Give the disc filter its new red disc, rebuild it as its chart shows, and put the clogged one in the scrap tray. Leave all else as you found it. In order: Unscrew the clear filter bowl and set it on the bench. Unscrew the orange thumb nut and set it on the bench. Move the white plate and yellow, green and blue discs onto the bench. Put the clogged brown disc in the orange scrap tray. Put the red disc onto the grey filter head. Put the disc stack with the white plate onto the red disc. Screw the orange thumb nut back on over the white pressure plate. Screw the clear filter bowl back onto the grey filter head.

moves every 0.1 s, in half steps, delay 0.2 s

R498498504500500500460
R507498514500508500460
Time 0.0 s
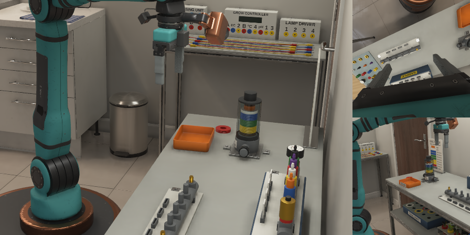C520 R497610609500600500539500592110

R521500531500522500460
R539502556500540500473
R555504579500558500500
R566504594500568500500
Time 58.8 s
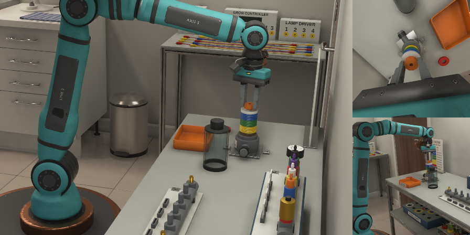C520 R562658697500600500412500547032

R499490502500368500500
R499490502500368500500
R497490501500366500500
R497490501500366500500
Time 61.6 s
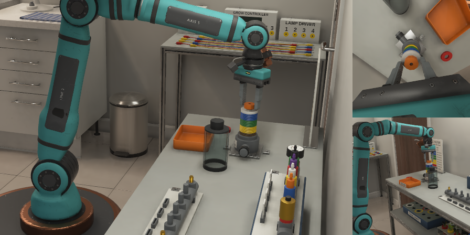C520 R562658697500600500433500575046

R496496498500632500500
R498496499498632499500
R498498499498630499500
R498498499498630499500
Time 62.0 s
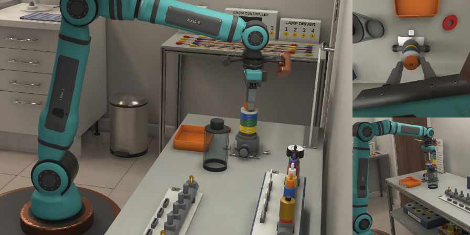C520 R562658697499600500510500599046

R497498501500630500500
R497496501500632500500
R498498499500632500500
R498498499500632500500
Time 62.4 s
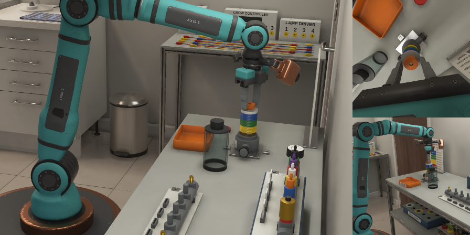C520 R562658697500600500580500560046

R498498499500632500500
R498496499500630500500
R498496499499606502500
R498496499499562502500
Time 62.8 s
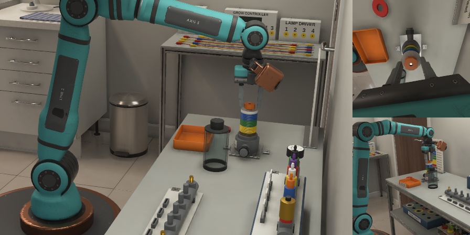C520 R562658697500600501598500482046

R497498501
hold
R496498498500500500500
hold
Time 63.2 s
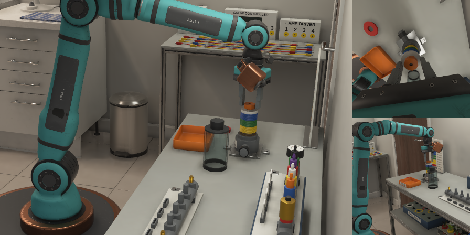C520 R562658697500600500585500447046

R498498499500500500460
R497498501500500500460
R497498501500500500460
hold
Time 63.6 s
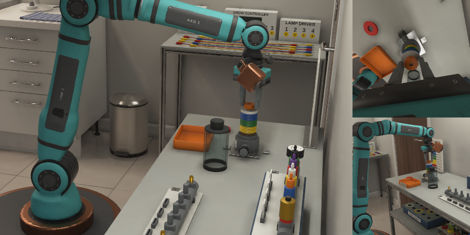C520 R562658697499600500585500447035

R498496499500476500500
R498496499500434500500
R498496499501396498500
R498494499501378498500
R498494499501374498500
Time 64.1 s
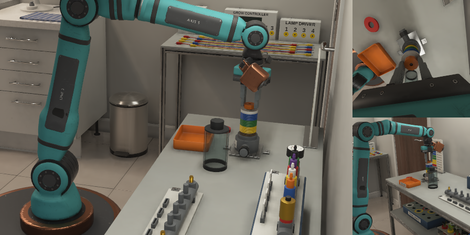C520 R562658697499600500592501460034

R498494499501374498500
R498494499501374498500
R498492499501372498500
R498492499500372500500
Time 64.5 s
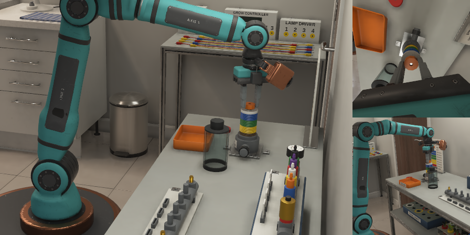C520 R562658697499600500593501536034

R498492499500372500500
R498490499501374498500
R498490499501374498500
R498490499500374500500
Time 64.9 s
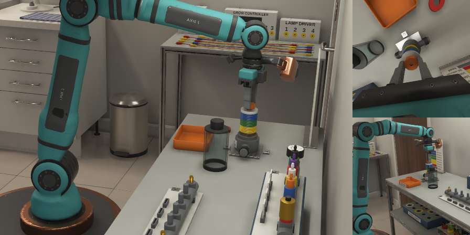C520 R562658697500600500539501592034

R498490499500372500500
R500490500500372500500
R500490500500372500500
R498490499500374500500
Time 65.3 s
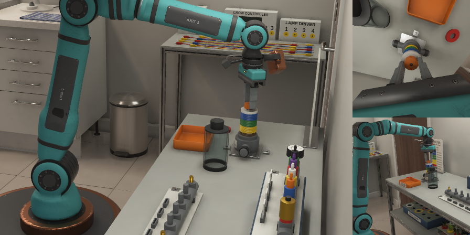C520 R562658697500600500462500592034

R498492499500374500500
R498492499500374500500
R498490499500372500500
R498490499500372500500
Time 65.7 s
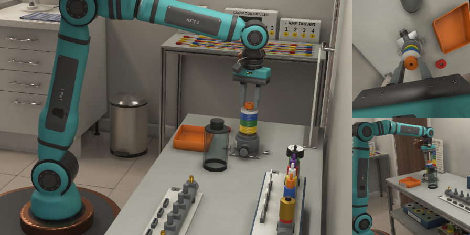C520 R562658697500600500407500537034

R498490499500374500500
R498490499500374500500
R498490499500374500500
R498490499500396500500
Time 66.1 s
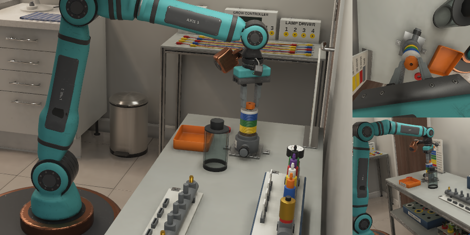C520 R562658697500600500409500459034

R498492499498438499500
hold
hold
R497498501
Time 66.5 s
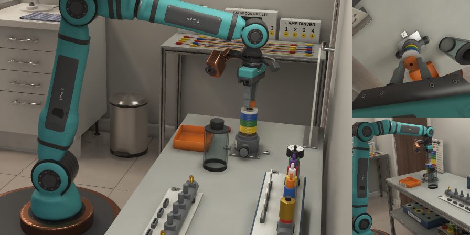C520 R562657697500600500452500412034

hold
hold
hold
R496498498
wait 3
R498474499
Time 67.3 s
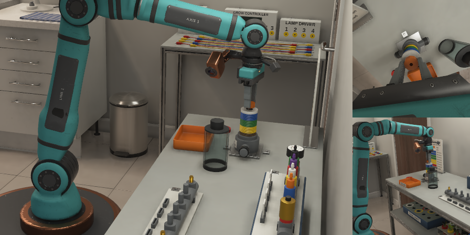C520 R562657697500600500454500411034

R501456494500506500500
R513456475500532500500
R525476452502562501500
R538506432502590501500
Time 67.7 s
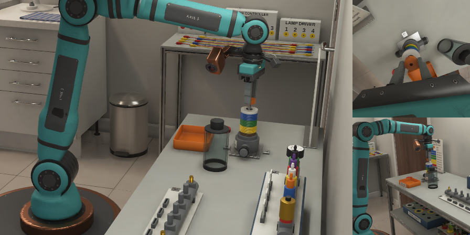C520 R562653697500600500451500413034

R544524419500606500500
R547534416498612499500
R548540414499614497500
R547556416501612498500
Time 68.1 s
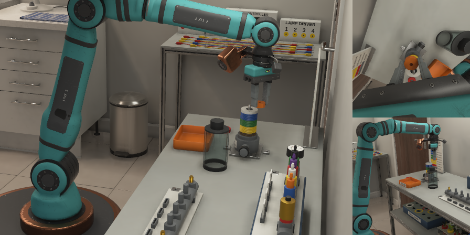C520 R569654684499600500412499452034

R543572421501606498500
R536594433500588500500
R529606449498568499500
R517614466498544499500
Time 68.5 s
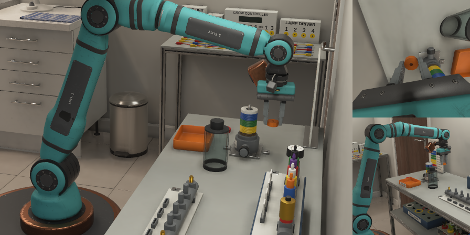C520 R578665670499600501402499519034

R508614482499526497500
R501598492501512498500
R501574498
R500550500
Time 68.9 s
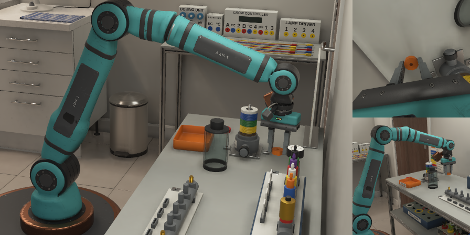C520 R581686664500600500410500545034

R498534499
R498518499
hold
hold
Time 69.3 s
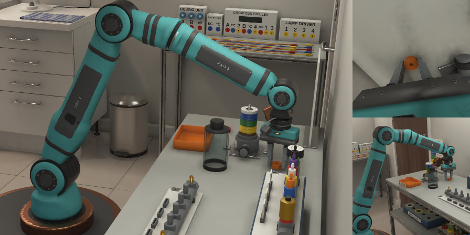C520 R582696664500600500411500545034

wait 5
R499500502500500500540
hold
hold
R498496499
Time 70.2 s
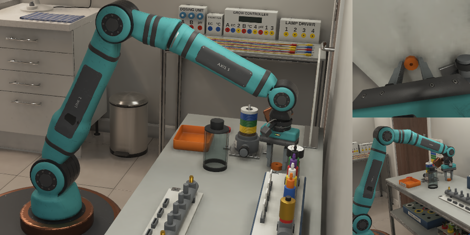C520 R582696664500600500411500545049

hold
hold
R498482499
R498454499
